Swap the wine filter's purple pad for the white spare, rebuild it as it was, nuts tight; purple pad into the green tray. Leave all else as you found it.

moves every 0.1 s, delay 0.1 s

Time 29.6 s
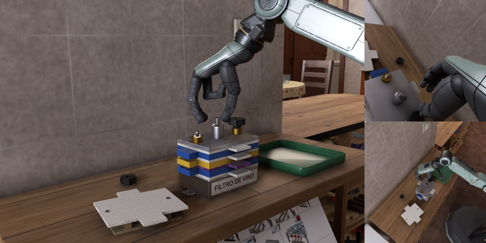C511 R516535448500600500410500543031t514537646i531586650m508587650r486549580e609506390

R517503489t507490502
R520503497t503488502
R519502506t498486502
R515502513t494488502
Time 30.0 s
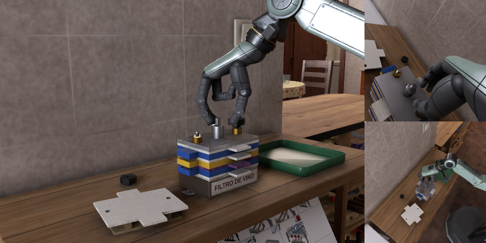C511 R521535443499600500410499544036t529531648i531586650m508587650r486549580e614508386

R508501519t492491501
R499501520t490498500
R490501517t490504499
R484500510t492509499
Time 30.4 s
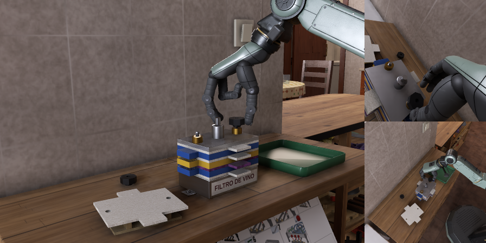C511 R524535450500600500410500544053t521514650i531586650m508587650r486549580e615508388

R481499502t497512499
R482500493t502513499
R486500485t506512499
R494501480t511509500
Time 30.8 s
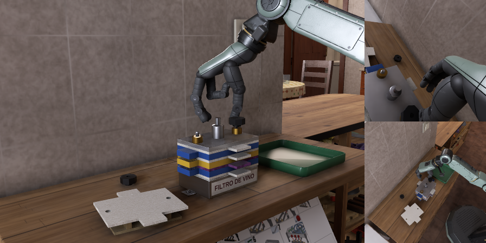C511 R516535451500600500410500543037t510530647i531586650m508587650r486549580e609506391

R502502478t512501501
R511502482t511495502
R517502489t507490503
R520503498t502488502
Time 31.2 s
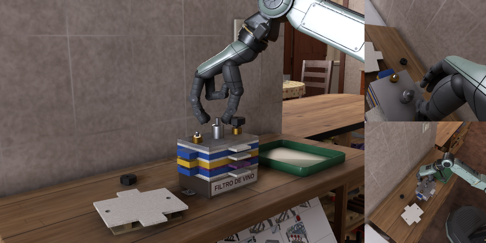C511 R518535444500600501410499543030t524537647i531586650m508587650r486549580e611507388

R519503507t498487502
R514502513t494489501
R507501518t491492501
R499501520t491499500
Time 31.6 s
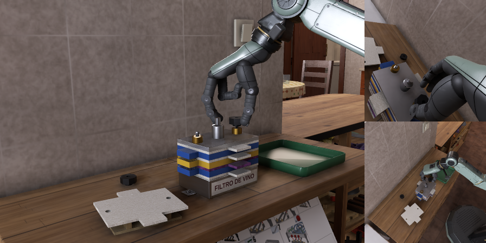C511 R525535447500600500410500544050t524517649i531586650m508587650r486549580e615508387

R490501516t492505500
R484501509t496509499
R482501501t500509499
R483501492t503508499
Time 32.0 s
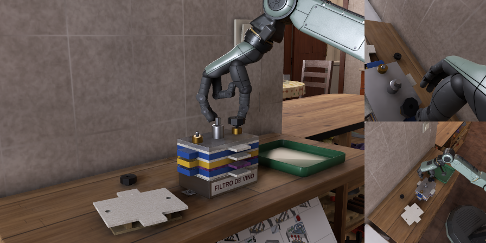C511 R520535453500600500410500544045t512522648i531586650m508587650r486549580e611506391

R487500485t506506500
R495502481t509502501
R504502480t509497501
R512502483t506493502
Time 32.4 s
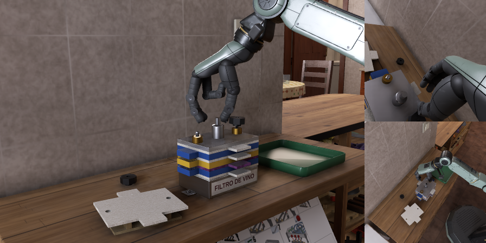C511 R515535447500600500410500543032t518535647i531586650m508587650r486549580e609506390

R517502489t502490502
R522502497t499489502
R526501504t497491501
R523501506t493494500
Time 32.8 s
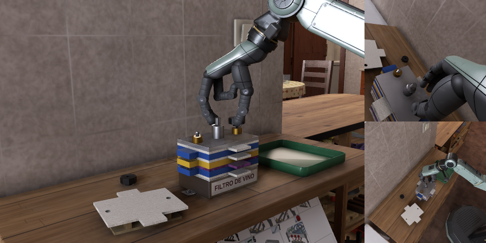C511 R523535443500600500410500544042t525525649i531586650m508587650r486549580e615508385

R512500503t495499499
R503500500t497502499
Rt499504500
Rt500503500
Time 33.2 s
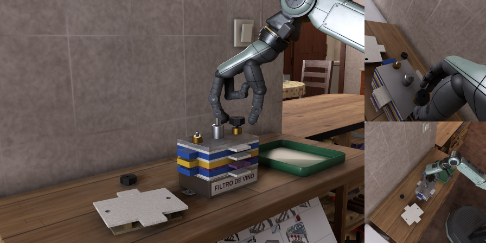C511 R528535444500600500410500544044t519524649i531586650m508587650r486549580e618509384

Rt500503500i500498500m500496500
R501500500t500505500i500494500m500493500
Rt500508500i500491500m500494500
R500500500500499500500t500505500i500496500m500494500
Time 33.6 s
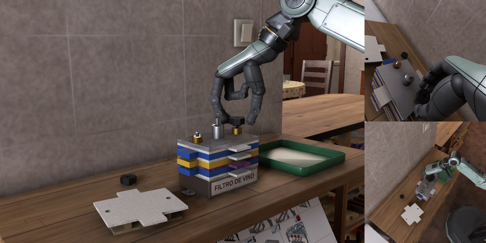C511 R528535444500600500410500544034t519528649i531582650m508582650r486549580e618509384

Rt500505500i500496500m500495500
Rt501511497i499495499m500494498r500500499
R500500500500493500500t502525493i498489497m499490495r500500496
R500500500500479500500m499490495
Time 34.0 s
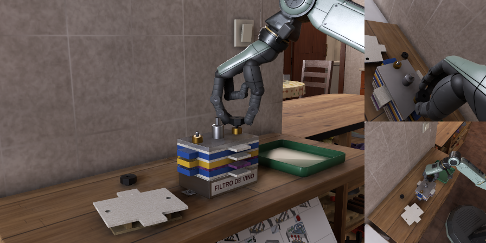C511 R528535444500600500409500541028t520532649i531579650m508578650r486549579e618509384

R500500500500469500500i498489497r500500496
R500499501500473500500t503525492i498488496m500489496r500500497
R500497501499487500500t503527491i498487496m500488495r500500497
R500497500r500500497
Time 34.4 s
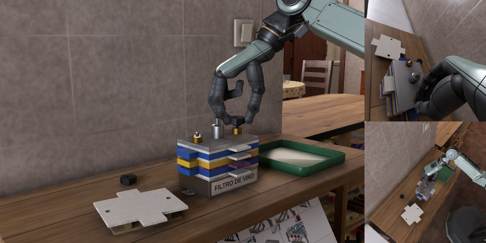C511 R528535444500600500400500505026t520533648i530579650m508578649r487549574e615508390

Rt502523493m500489496r500501497
Rt501517495i499490497m500492497r500501497
Rr500501497
Rt501517495i499491497m500493497r500501497
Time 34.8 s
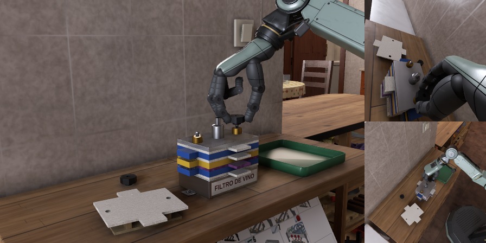C511 R528534444500600500400500505026t520533648i530579650m508578649r486550571e615507391

R500495500
R501487500
R500479500t501519494i499490497m500492497r500501499
R497473500t501520494m500491497
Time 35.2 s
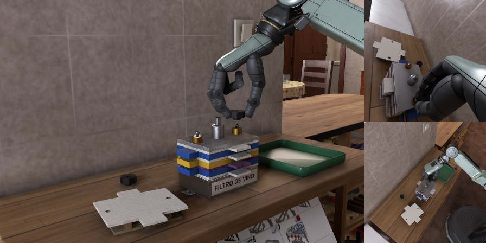C511 R528530444500600500400500505026t520533648i531579649m508578649r486551568e614507392

R486476500500496500500t501521494i499489497
R469487502500491500500
R457500503500488499500m499490496
R452511502500487500500t502523493i498488497m499489496
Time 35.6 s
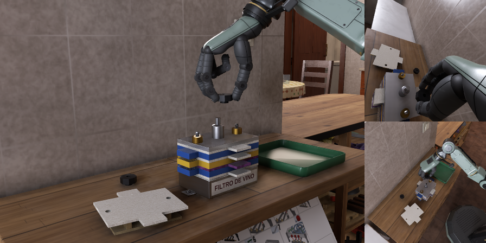C511 R519522445500600500400500496026t519533648i531579649m508579650r486552568e607504397

R453518502500488501500t503525492i498487496m499488495
R458522502500489501500t503528491i498485496m500486495
R463525502500489501500t503529490i498485495
R468527502500491501500t503531489i497483495m500485494
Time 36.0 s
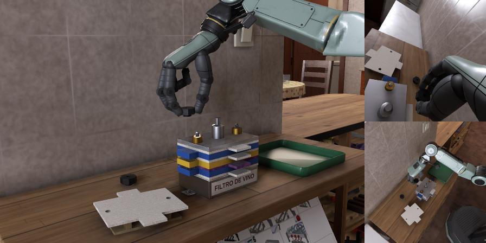C511 R499531447501600499402501478026t519533648i531578650m508578649r486552568e593495405

R471528501501492501500t503529490i497484495
R477533501501494501500i497485496m499486495
R484539501500496502500t503527491m499487495
R492540500t503526492i498486496
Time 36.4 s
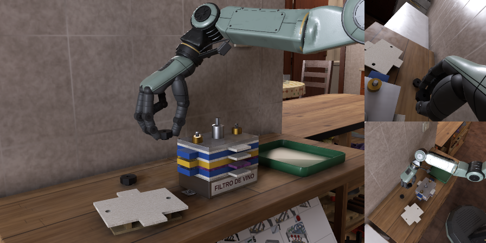C511 R487544448501600499406501467025t519534648i531578650m508578650r486552568e583486410

R497537500501499501500t502525492m500488495
R500532500t502524493m500488496
R500528500t502523493i498487496m500489496e495491504
R501522500t502522493m499489496e495491504
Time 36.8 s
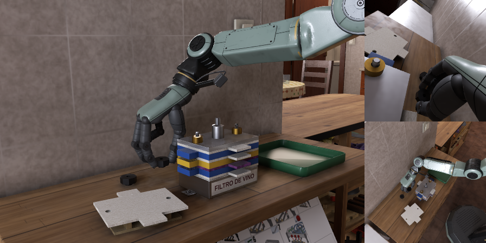C511 R486560448501600500406500465026t519533648i531578650m508578650r486552568e579482413

R500513500t502522494i498488496
R500507500m499490496
Rt501515496i499491497m500493497
Rt502516496i499491498
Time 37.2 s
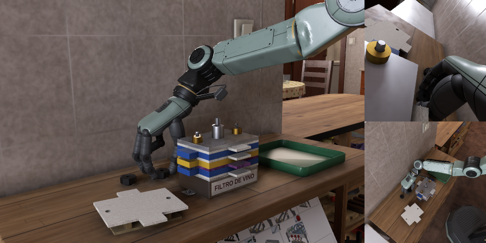C511 R486565448500600500406500465026t519533648i530578650m508578650r486552568e577479414

R501500500t502517496
hold
Rt500508498i499495499m500496499
Rt499500500i500500499m500499500
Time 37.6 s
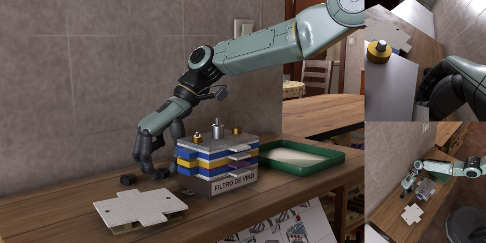C511 R486565448500600500406500465026t519533649i531578650m508578650r486552568e577479414

Rt500499500m500501500
Ri500501500
Rt500500499i500501500m500501499
Rt500499500i500502500m500502500
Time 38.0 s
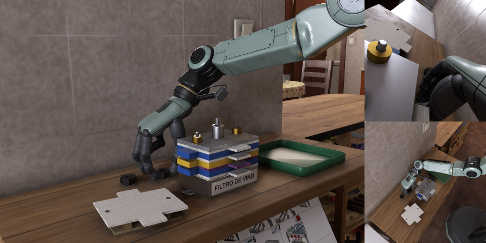C511 R486565448500600500406500465030t519530649i531580650m508579650r486552568e577479414

Rt500495500i500506500m500506500r500499501
Rt500492500i500509500m500509500r500498506
Rt500494500i500507500
Ri500503500r500499507
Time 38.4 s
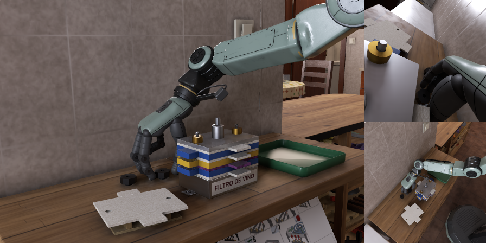C511 R486565448500600500406500465043t519525649i531587650m508587650r486550571e577479414

Rr500499506
Rr500499505
R500495500r500499504
R500487500
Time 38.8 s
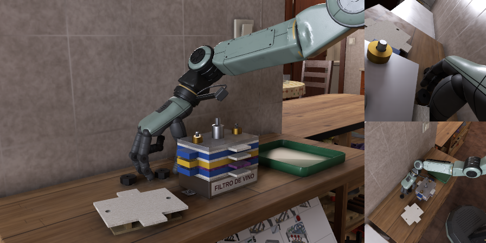C511 R486565448500600500406500465047t519523649i531588650m508589650r487548578e577479414

R500480500r500500501
R500474500
R500471499
R501469499
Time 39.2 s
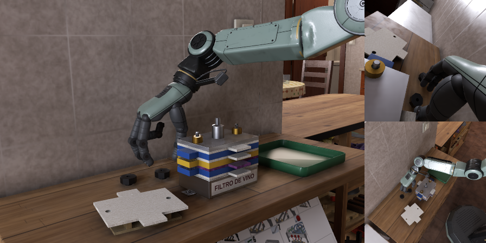C511 R486555448500600500406500466047t519523649i531588650m508589650r487548580e580483412

R505467499500502500500
R510464497499503500500
R514464495499504499500
R520467493500505499500
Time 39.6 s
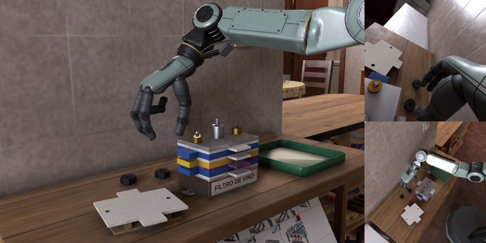C511 R489540447499600500405499469047t519523649i531588650m508589650r487548580e584487409

R524472492500506500500
R528475490499508500500
R532477489499509499500
R537482488500510499500
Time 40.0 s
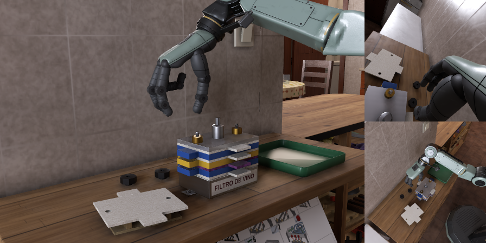C511 R500527442499600500402499479047t519523649i531588650m508589650r487548580e592495404

R541489486500512499500
R536502487499510499500
R523518492499506499500
R510528497
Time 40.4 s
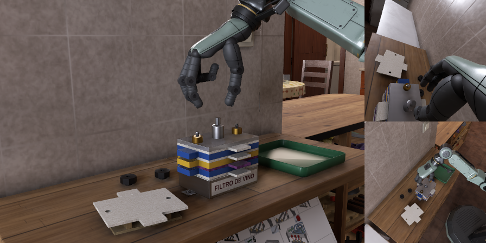C511 R515525436499600500400499494047t519523649i531588650m508589649r487548580e605503395

R503530500
R500524500
R500516500
R500509500
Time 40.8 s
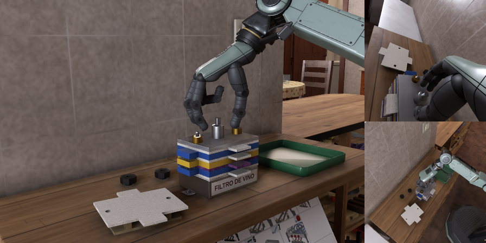C511 R516537436500600500400500495047t519523649i531588650m508589650r487548580e610506391

hold
R500500500
hold
hold
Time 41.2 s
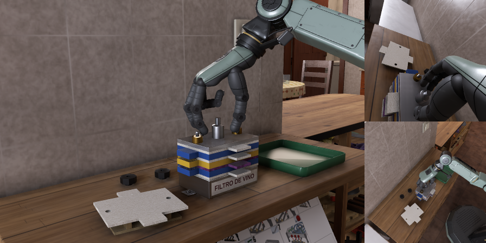C511 R517538436500600500400500495047t519523649i531588650m508589650r487548580e610506390

Rt501503500i500497500m500497500
Rt501507500i500494500m500494500
Rt500510500i500491500m500491500
Rt500511500i500490500m500489500
Rt500510500i500489500m500489500
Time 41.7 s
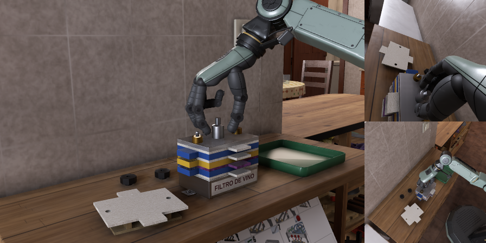C511 R517538436500600500400500495032t519531649i531581650m508582650r487548580e610506390

Rt500504500i500496500m500497500
Rt501508498i499496499m500497499r500500499
Rt502521493i498491497m500491496r500500497
Rt504533486i497485494m499484492r500500496
Rt504533486i498484494
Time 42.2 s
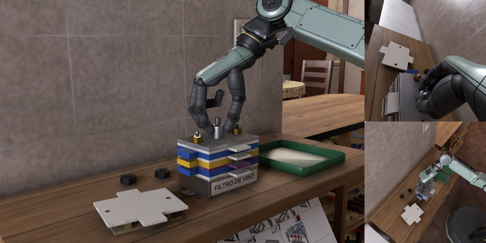C511 R517538436500600500400500495017t520538648i531574650m508575649r487548578e610506390

R500495500t504533486i498482494m499483493r500500497
R499487500r500500497
R499479500r500500497
R500473500i496484494m500482492r500501497
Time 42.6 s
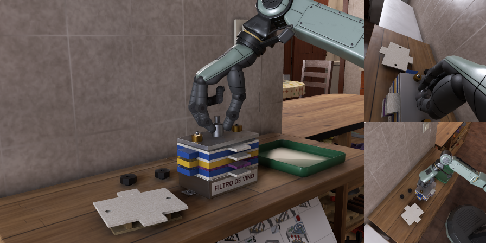C511 R517536436500600500400500495015t520540648i532573649m507575649r487548574e610506391

R500470505t503530488i496485494m500483492r500501497
R497471515t503529489i496486495m499484493r500501497
R493482527t503528489i497486495r500501497
R490498540t503527490m499485493
